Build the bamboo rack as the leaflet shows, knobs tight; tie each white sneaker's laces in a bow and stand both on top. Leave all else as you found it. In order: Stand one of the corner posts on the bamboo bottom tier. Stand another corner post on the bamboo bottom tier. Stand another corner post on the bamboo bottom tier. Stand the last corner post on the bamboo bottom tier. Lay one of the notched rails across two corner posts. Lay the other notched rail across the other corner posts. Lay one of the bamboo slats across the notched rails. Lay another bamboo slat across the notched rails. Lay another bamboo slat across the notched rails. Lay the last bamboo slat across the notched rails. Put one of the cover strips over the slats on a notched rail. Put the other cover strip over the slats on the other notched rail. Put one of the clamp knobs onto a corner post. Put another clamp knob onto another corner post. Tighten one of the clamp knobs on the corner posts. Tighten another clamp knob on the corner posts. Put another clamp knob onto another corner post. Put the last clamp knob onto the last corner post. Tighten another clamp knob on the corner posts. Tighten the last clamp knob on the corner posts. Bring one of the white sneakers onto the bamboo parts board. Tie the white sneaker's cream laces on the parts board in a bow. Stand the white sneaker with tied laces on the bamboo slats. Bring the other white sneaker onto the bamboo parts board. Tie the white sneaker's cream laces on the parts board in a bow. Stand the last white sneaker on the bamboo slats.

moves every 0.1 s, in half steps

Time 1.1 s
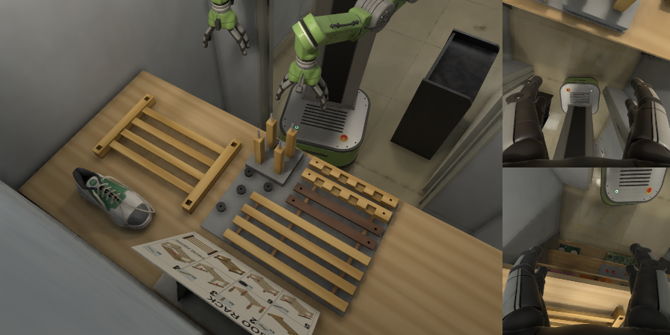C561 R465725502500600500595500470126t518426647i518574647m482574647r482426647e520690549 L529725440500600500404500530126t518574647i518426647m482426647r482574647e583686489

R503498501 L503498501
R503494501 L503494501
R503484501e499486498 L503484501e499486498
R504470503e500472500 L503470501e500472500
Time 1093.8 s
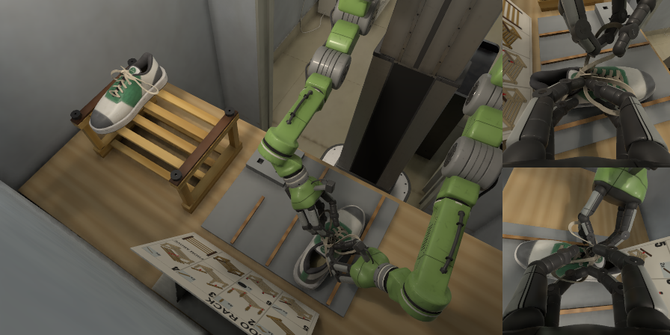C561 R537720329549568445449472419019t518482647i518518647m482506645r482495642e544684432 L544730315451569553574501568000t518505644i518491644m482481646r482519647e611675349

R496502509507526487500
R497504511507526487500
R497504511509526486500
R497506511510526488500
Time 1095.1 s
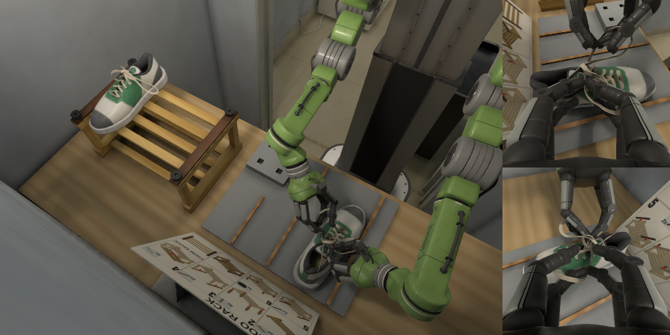C561 R535722332538567437418493443018t518482647i518517647m482506645r482495642e548685439 L544730315451569553574501568000t518505644i518491644m482481646r482519647e611675349

hold
hold
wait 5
R504504498499502498500
R506508495499506498500
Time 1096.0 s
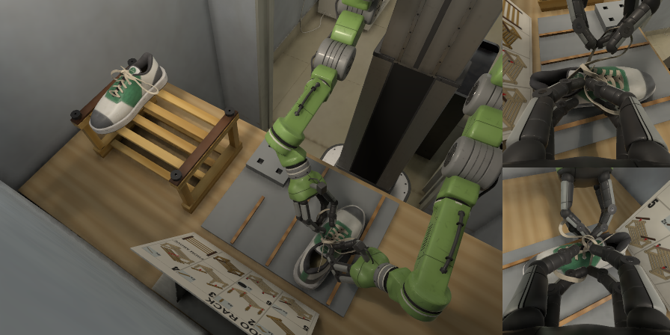C561 R535723332538567436418494444013t518483647i518513647m482506645r482495642e548685439 L544730315451569553574501568000t518505644i518491644m482481646r482519647e611675349

R507512492500506500500
R507512492501506502500
R508512494500506500500
R508510494498506501500
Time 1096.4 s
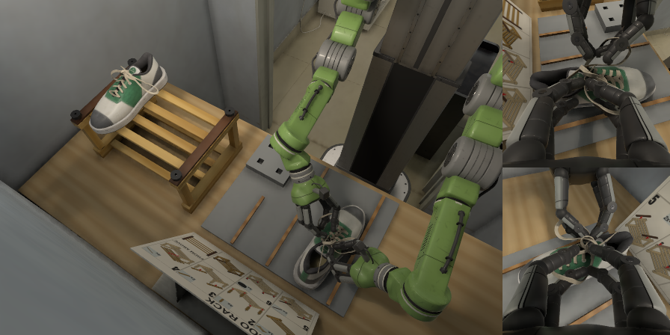C561 R536726330535567435415494447013t518483647i518513647m482506645r482495642e549686440 L544730315451569553574501568000t518505644i518491644m482481646r482519647e611675349

R508510494498506501500
R506510495500506500500
R505506497500504500500
R502502499
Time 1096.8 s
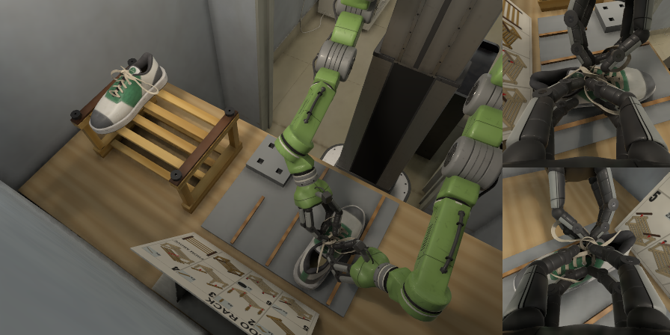C561 R537728328533567433413494451013t518483647i518513647m482506645r482495642e550687440 L544730315451569553574501568000t518505644i518491644m482481646r482519647e611675349

hold
hold
hold
R502500499
R504502495
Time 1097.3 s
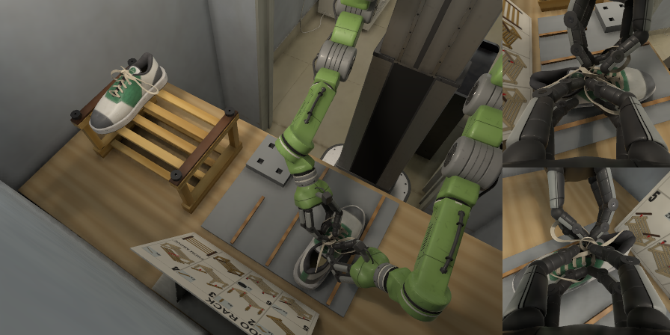C561 R537728328533567433413493451013t518483647i518513647m482506645r482495642e550687440 L544730315451569553574501568000t518505644i518491644m482481646r482519647e611675349

R505504493
R503504494
Lm500500501
R504502498
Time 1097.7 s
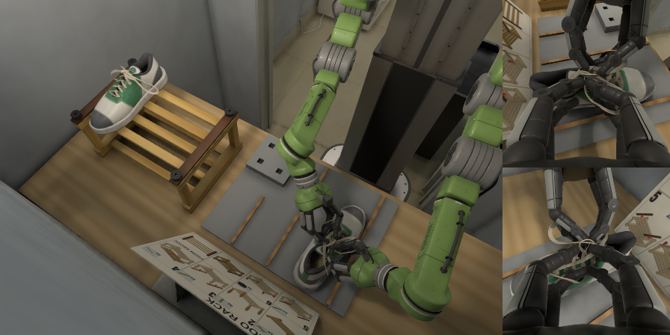C561 R538728327532567433413493451013t518483647i518513647m482506644r482495642e549687439 L544730315451570552574501568000t518505644i518491644m482481646r482519647e611675349

Lm500499502
Lm500498502
Rt500511499i500490496 Lm500497502
Rt500521493i500485493 Lm500496501
Lm500495501
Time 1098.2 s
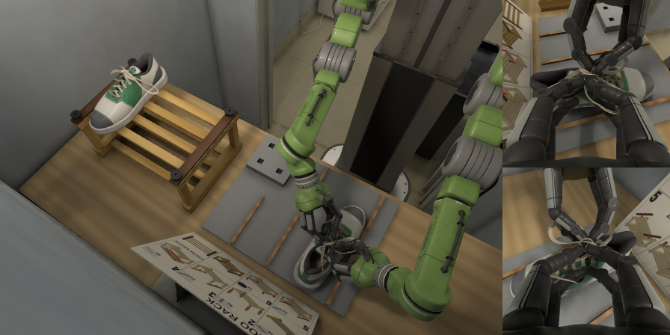C561 R538728327532567433413493451003t518489646i518508645m482506644r482495642e549687439 L544730315451570552573501568000t518505644i518491644m482482647r482519647e611675349

Ri500490494 Lm500494500
Ri500489494 Lm500494500
Ri500489493 Lm500493500
hold
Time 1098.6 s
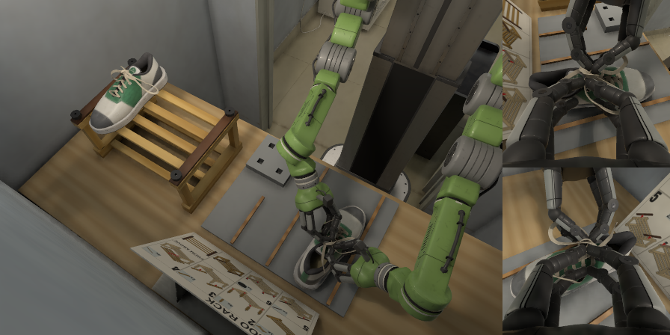C561 R538728327532567433413493451000t518495645i518508644m482506644r482495642e549687439 L544730315451570552573501568000t518505644i518491644m482480646r482519647e611675349

Lm500495501
Ri500488494 Lm500497502
Lm500499503
Lm500501503
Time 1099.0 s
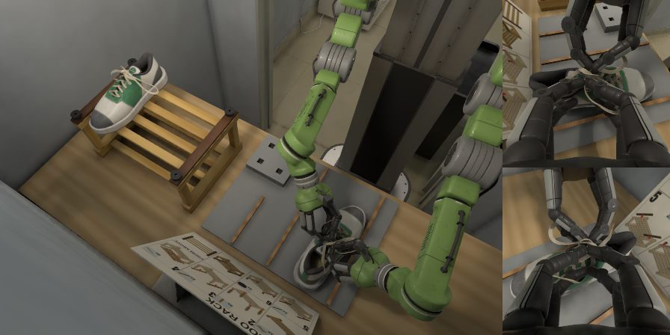C561 R538728327532567433413493451000t518495644i518508643m482506644r482495642e549687439 L544730315451570552573501568000t518505644i518491644m482479646r482519647e611675349

Lm500502502
hold
hold
Lm500499500
Lm500497499
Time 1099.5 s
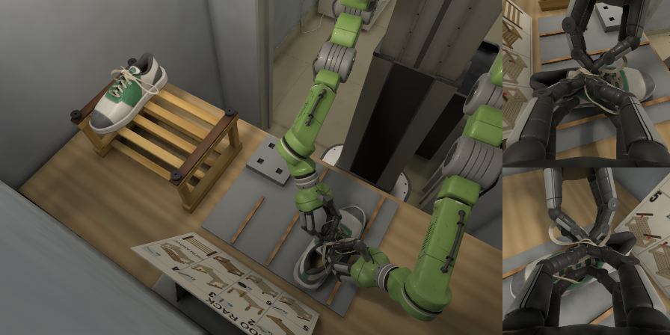C561 R538728326532567433413493451000t518495644i518508643m482506644r482495642e549687439 L544730315451570552573501568000t518505645i518491644m482482647r482519647e611675349

Lm500495498
Lt501509502i500495503m500493498
hold
Lm500494501
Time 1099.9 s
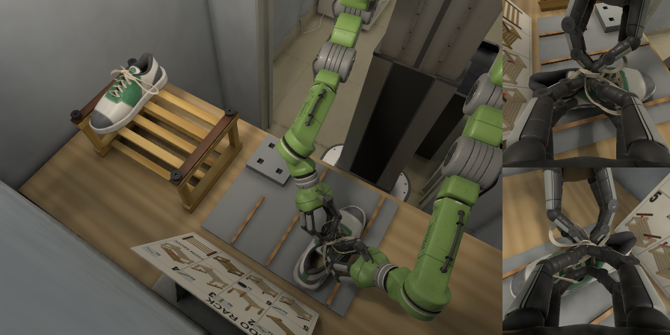C561 R538728326532567433413493451000t518495644i518508643m482506644r482495642e549687439 L544730315451570552574501568007t519511646i518488646m482478645r482519647e611675349

Lm500497503
Lm500503502
Lm500508502
Lm500508502
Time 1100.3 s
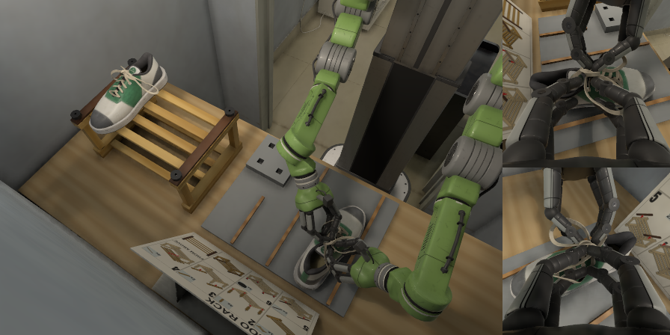C561 R538728326532567433413493451000t518495644i518508643m482506644r482495642e549687439 L544730315451570552573501568012t519514646i518486647m482481646r482519647e611675349

Lm500507502
Lm500502501
Lm500495500
Lm500492499
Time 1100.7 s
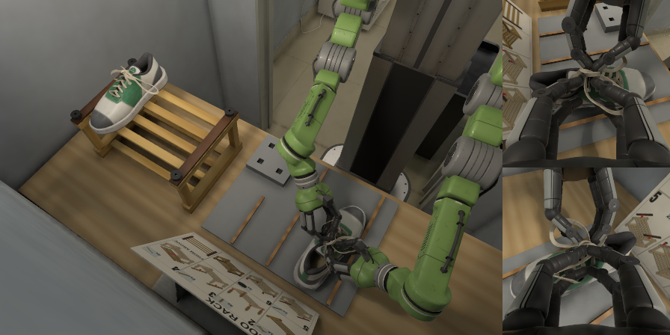C561 R538728326532567433413493451000t518495644i518508643m482506644r482495642e549687439 L544730315451570552574501568012t519514646i518486647m482487647r482519647e611675349

Lm500492498
Lm500492498
Lm500491499
Lm500492500
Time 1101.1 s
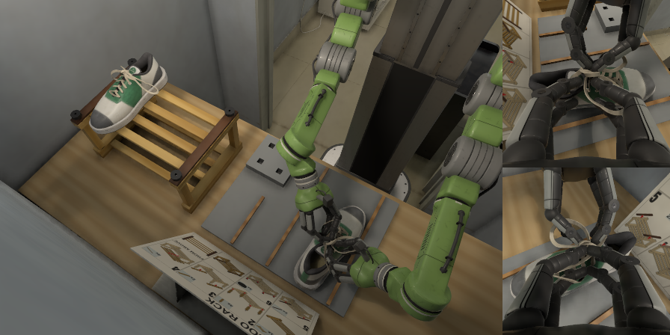C561 R538728326532567433413493451000t518495644i518508643m482506644r482495642e549687439 L544730315451570553574501568012t519514646i518486647m482479645r482519647e611675349

L502500499m500494503
Lm500501503
Lm500508502
Lm500508502
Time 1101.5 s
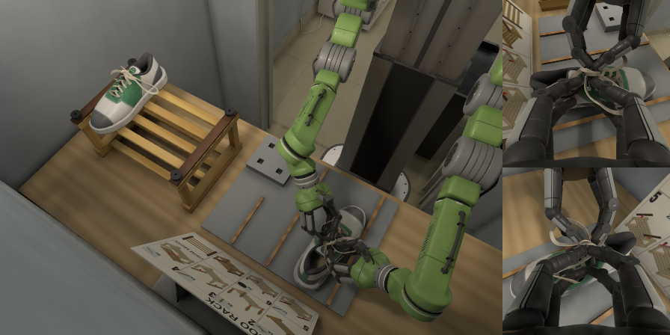C561 R538728326532567433413493451000t518495644i518508643m482506644r482495642e549687439 L544730314451570552573501568012t519514646i518486647m482479647r482519647e611675349

Lm500508501
Lm500505501
R501502502 Lm500501500
R499498507 L504496500m500495499
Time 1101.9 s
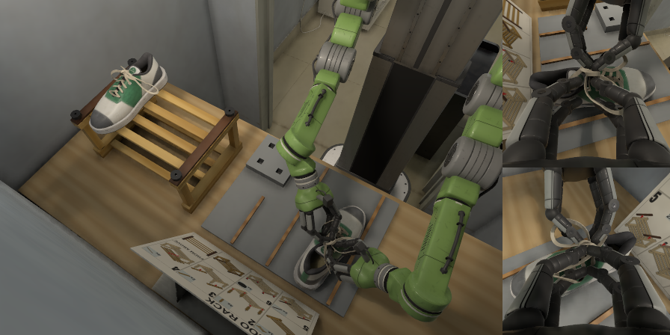C561 R538728327532567433413493451000t518495644i518508643m482506644r482495642e549687439 L544730315451570553574501568012t519514646i518486647m482486648r482519647e611675349

R495496512 L507494496m500492498
R492492515 L508492494
R493490517 L509494495m500497500
R493490517 L506496499
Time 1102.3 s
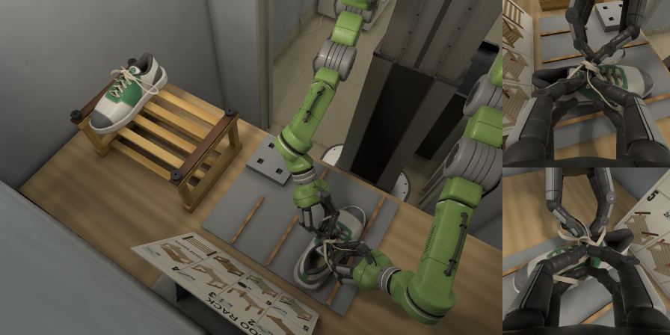C561 R536727329533567433413493451000t518495644i518508643m482507645r482495642e550686441 L545729313451569553574501568012t519514646i518486647m482480646r482519647e612674348

R492492515 Lm500501501
R490490516
R490490516
R492492515
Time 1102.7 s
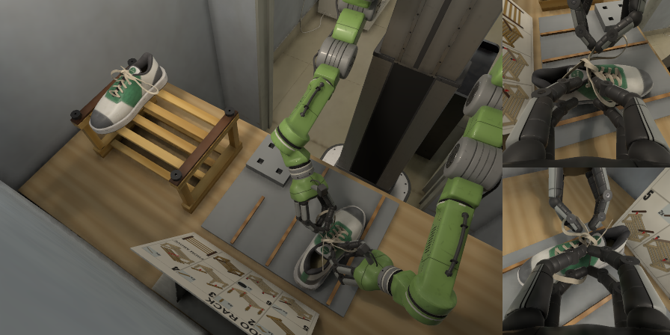C561 R534725332533567433413493451000t518495644i518508643m482507645r482495642e550686442 L546729313451569553574501568012t519514646i518486647m482480647r482519647e612674348

R494494514 L501498502
R496494509
hold
hold
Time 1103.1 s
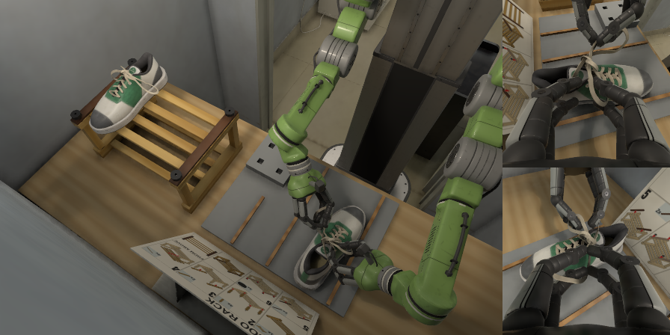C561 R533724334533567433413493451000t518495644i518508643m482507645r482495642e550686443 L546729313451569553574501568012t519514646i518486647m482480647r482519647e612674348

hold
hold
R497498508 L506492503
R493496513 L511488503
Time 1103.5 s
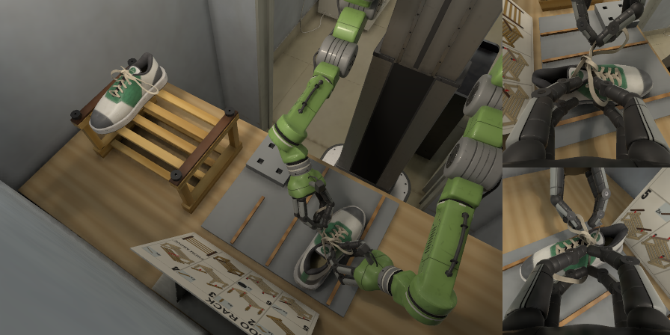C561 R533725334533567433413493451000t518495644i518508643m482507645r482495642e550686443 L546728313451570553574501568012t519514646i518486647m482480647r482519647e612674348

R490494516 L513486503
R489494514 L513484503
R489496514 L513486504
R492498515 L511486503
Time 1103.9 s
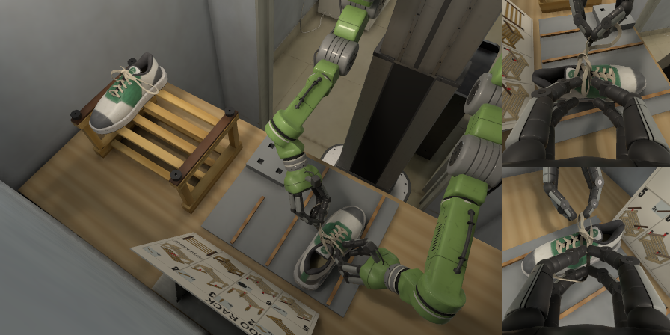C561 R531724337533567433413493451000t518495644i518508643m482507645r482495642e551685445 L549726313451570552573501568012t519514646i518486647m482480647r482519647e614673349

R492496515 L511486503
R491496514 L513486503
R493496508
L504496503
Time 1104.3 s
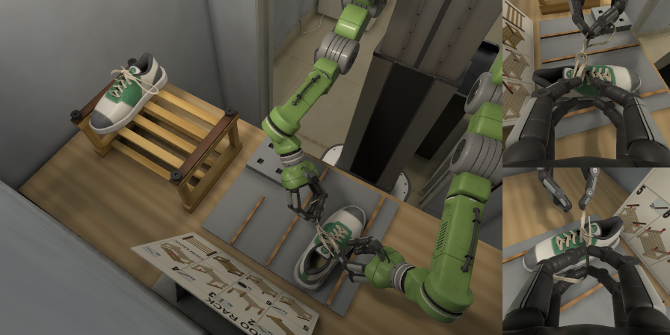C561 R529723339533567433413493451000t518495644i518508643m482507645r482495642e551685446 L550723313451570552573501568012t519514646i518486647m482480647r482519647e615672350

hold
L501498502
hold
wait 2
L502496504
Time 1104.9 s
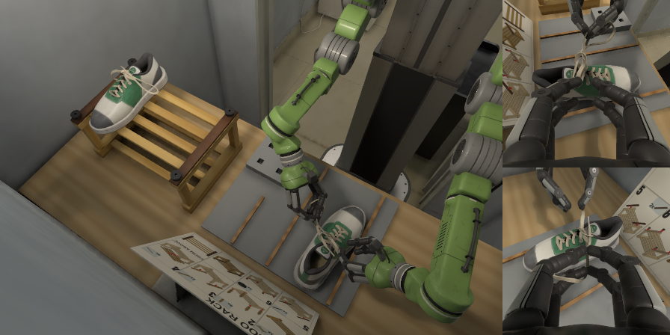C561 R529723339533567433413493451000t518495644i518508643m482507645r482495642e551685446 L551723313451569553574501568012t519514646i518486647m482480647r482519647e615672350

hold
hold
hold
Lt500517500m500509500r500490500
hold
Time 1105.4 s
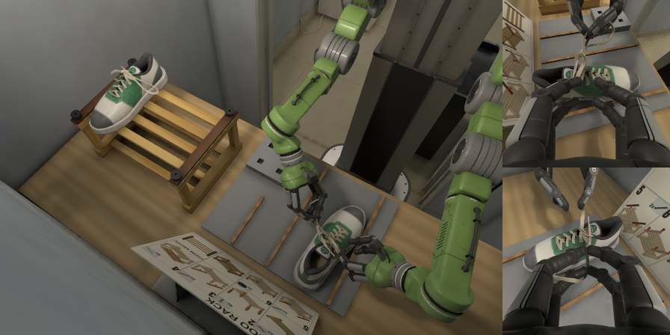C561 R529723339533567433413493451000t518495644i518508643m482507645r482495642e551685446 L551723314451569553574501568016t519518647i518486647m482482647r482518647e615672350

Lm500510500r500490500
hold
hold
Lr500499499
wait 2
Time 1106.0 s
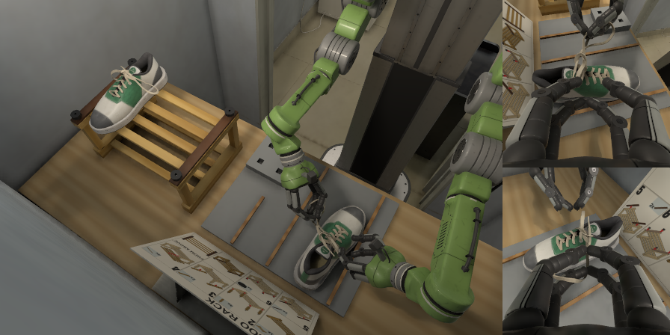C561 R529723339533567433413493451000t518495644i518508643m482507645r482495642e551685446 L551723314451569553574501568029t519531647i518486647m482492647r482508646e615672350

hold
L495498494495506494500
L485496485487510489500
L481492481481512485500
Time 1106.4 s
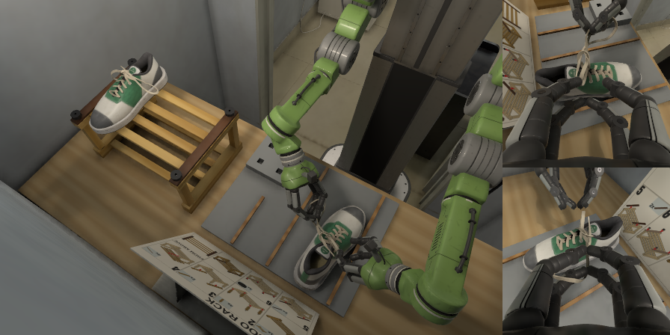C561 R529723339533567433413493451000t518495644i518508643m482507645r482495642e551685446 L549723311457575551577500564029t519531647i518486647m482492647r482508646e612670348

L482494482481514485500
L484498486482512487500
R502498504 L484504490485510488500
L486510498489506492500
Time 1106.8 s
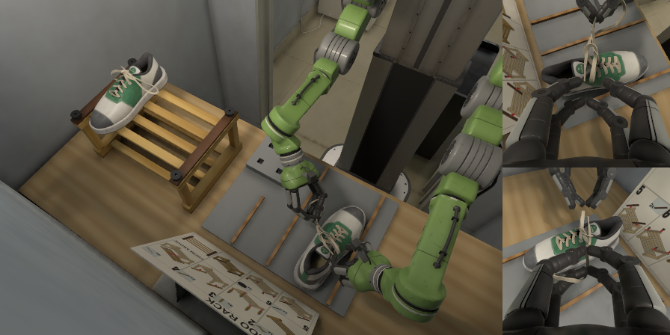C561 R529723339533567433413493451000t518495644i518508643m482507645r482495642e551685446 L545724308469584545582500557029t519531647i518486647m482492647r482508646e606667346

L489516506494504497500
L493520513
L494520514
L495522512
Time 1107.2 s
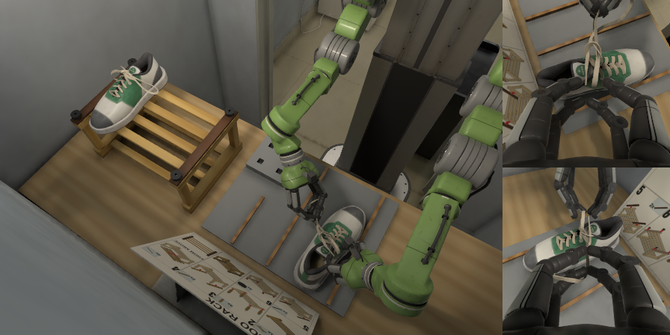C561 R529723339533567433413493451000t518495644i518508643m482507645r482495642e551685446 L544728310470585544583500556029t519531647i518486647m482492647r482508646e605669347

L495520512
L496512509
Re499498498 Le498510501
Li500498500
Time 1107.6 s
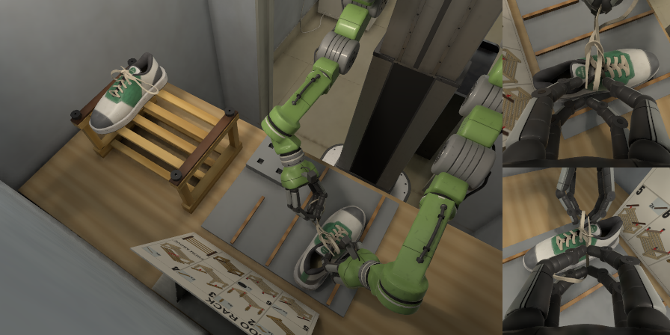C561 R529723339533567433413493451000t518495644i518508643m482507645r482495642e551685446 L543730311470585544583501556028t519531647i518487646m482492647r482508646e604672348

Li500497500
Li500496500
L500502504i500496501
L500502504i500496502
L501502506i500495503
Li500496503
